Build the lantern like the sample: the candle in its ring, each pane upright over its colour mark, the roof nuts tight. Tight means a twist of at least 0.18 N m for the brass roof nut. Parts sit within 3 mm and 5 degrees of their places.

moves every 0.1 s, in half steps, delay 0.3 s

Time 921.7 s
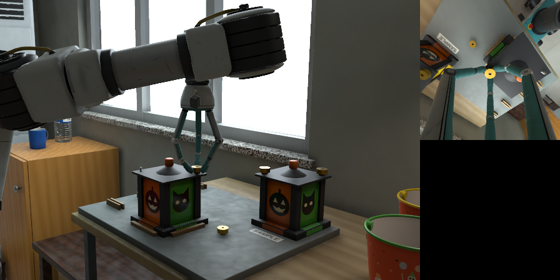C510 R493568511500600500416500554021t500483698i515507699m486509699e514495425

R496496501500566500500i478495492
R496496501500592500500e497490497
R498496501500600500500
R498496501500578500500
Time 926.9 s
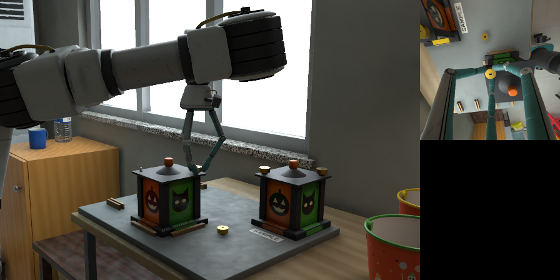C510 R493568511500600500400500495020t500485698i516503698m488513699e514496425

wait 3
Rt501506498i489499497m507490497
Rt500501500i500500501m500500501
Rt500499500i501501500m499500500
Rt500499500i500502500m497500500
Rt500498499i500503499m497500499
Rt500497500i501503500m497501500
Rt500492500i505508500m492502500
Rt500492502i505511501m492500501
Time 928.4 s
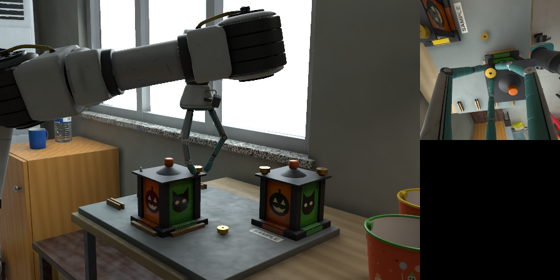C510 R493568511500600500400500496037t500476699i523510699m480515699e514496425

R497462499500494500500
R499450496500482500500
R506452492500456500500
R512464486500424500500
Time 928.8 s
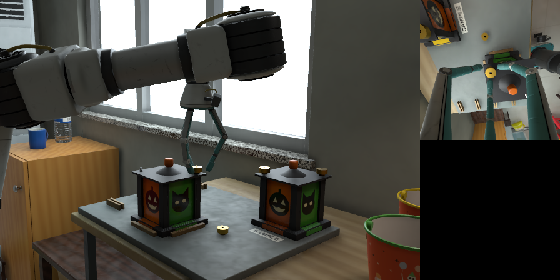C510 R493567511500600500400500496042t500473699i524513700m477514700e514496425

R519482479500392500500e499510471
R522500476500370500500e500518468
R525510473500356500500e501524464
R525518473500350500500e503528463
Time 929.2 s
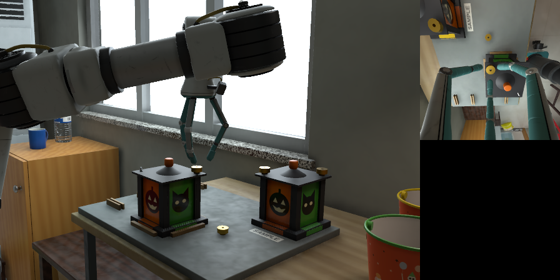C510 R494560510500600500403500477042t500473700i524513699m477514700e514495424

R526524471500346500500e500526462
R524524471500346500500
R526526471502344499500
R524524471502344499500
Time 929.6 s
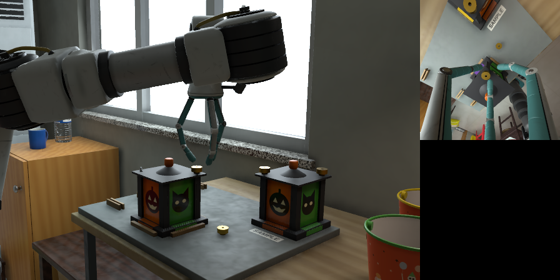C510 R498561507500600500435500424042t500473700i524513699m477514700e514498420

R526528471502346499500
R526534471499346498500e495524466
R525552473499350498500e495526464
R524576476499358498500e495534466
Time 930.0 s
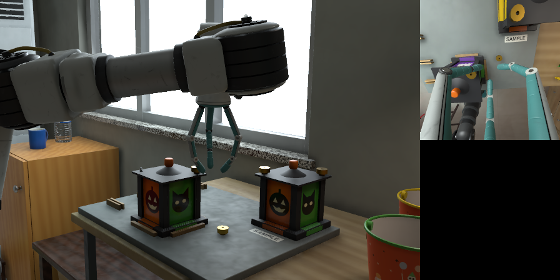C510 R503565502499600500524500403042t500473700i524513699m477514700e514502414

R519598479500384500500e496538468
R512614484500416500500
R505608490500450500500
R501586496
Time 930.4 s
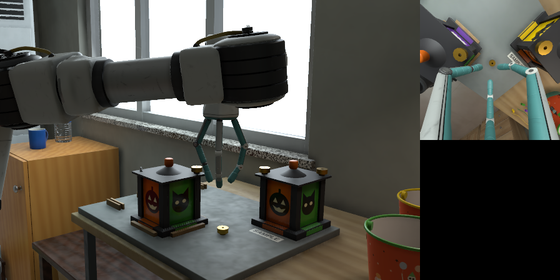C510 R507573497500600500587500450042t500473700i524513699m477514700e513506409

R497556499
R498528501
hold
hold
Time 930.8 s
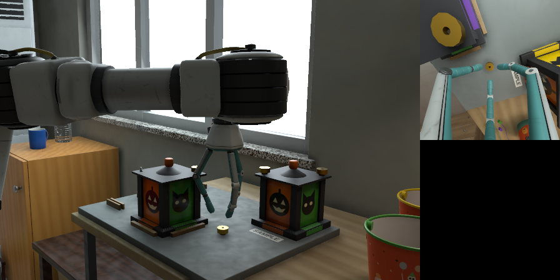C510 R509590495500600500599500485042t500473700i524513699m477514700e513512407

hold
hold
R496508501
R494520502
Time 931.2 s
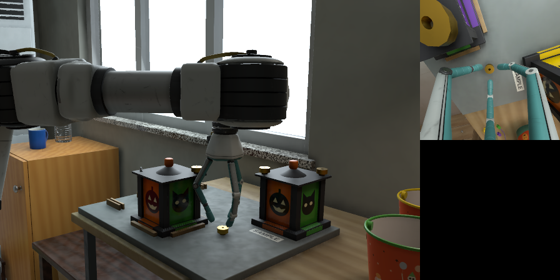C510 R509594495500600500599500486042t500473700i524513699m477514700e513513407

R494532500
R494534500
R496524499
hold
hold
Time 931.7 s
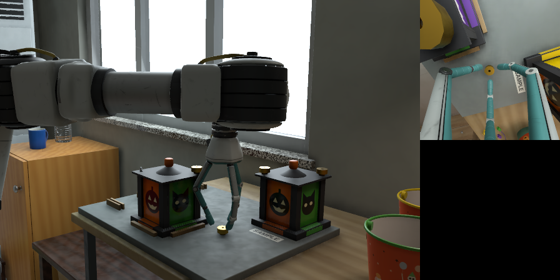C510 R509597496500600500599500486042t500473700i524513699m477514700e513514408

hold
hold
Rt500506500i495498500m505497500
Rt500511500i491495500m509494500
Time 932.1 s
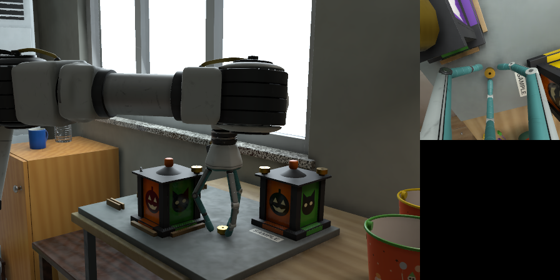C510 R509600495500600500599500486042t500473700i524513699m477514700e513515408

Rt500504499i495497499m505496499
Rt500501500i499500500m501499500
Rt500502500i497498500m500499500
Rt500505499i495497499m506497499
Rt500501500i499499500m502499500
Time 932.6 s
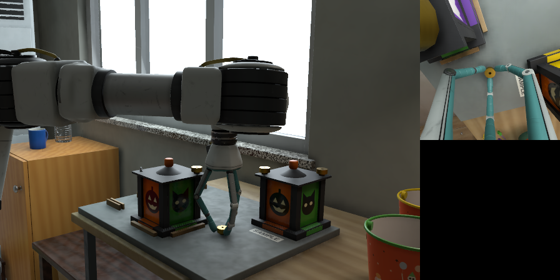C510 R509600495500600500599500486026t500480699i517510699m483510699e513515408

Rt500502499i498499499m503499499
Rt500507498i491495497m508495497
Rt500512497i485491495m514492495
R498492501t500509497i488493496m511494496
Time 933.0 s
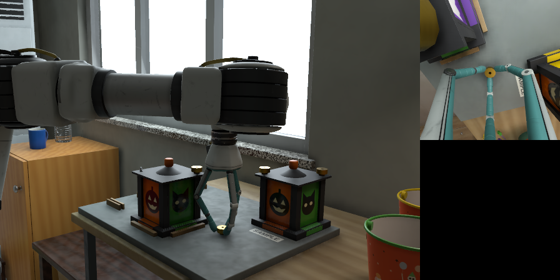C510 R509600495500600500599500486024t500482699i516509699m484509699e513515408

R498480501
R496454501500498500500m510494496
R494424502500496500500t500508498m511493496
R489388504500490500500i488492496
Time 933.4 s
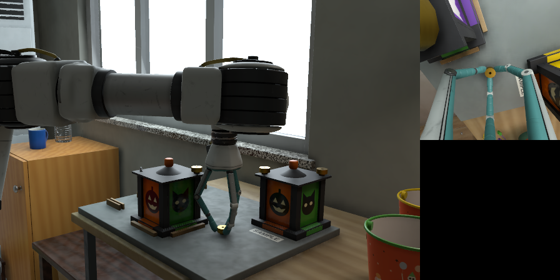C510 R509600495500600500599500486021t500484699i515509699m485509699e513515408

R479358507500478500500e498456501
R461346515500456500500t500510497i486491495m513493495e500444513
R438346524500430500500t500512496i484491494m515492494e503444528
R416368531500404500500i484490494m516492494e505452549
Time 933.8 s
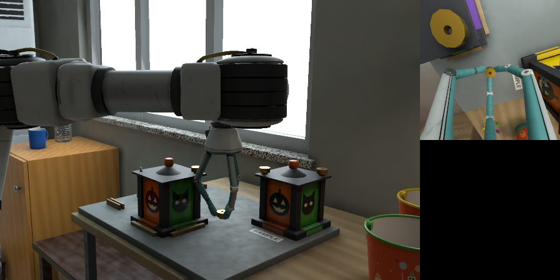C510 R508588496500600500599500489021t500483699i515509699m485508699e513513407

R397396539497380499500t500512496e508460565
R386422543497366499500e508464577
R379440547498358501500e507474582
R377452548500356500500e505476587
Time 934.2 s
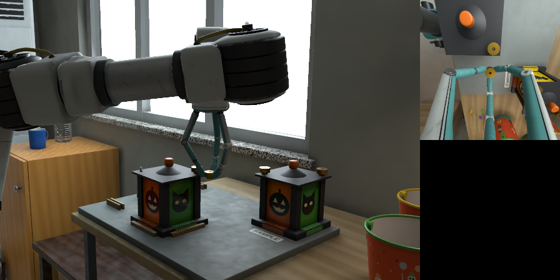C510 R499565500500600501596500528021t500484698i515509699m485508699e514504411

R377456548501354502500e501478596
R382468544500360500500e498484593
R391480541498370501500e496494594
R408504534500390500500e496506579
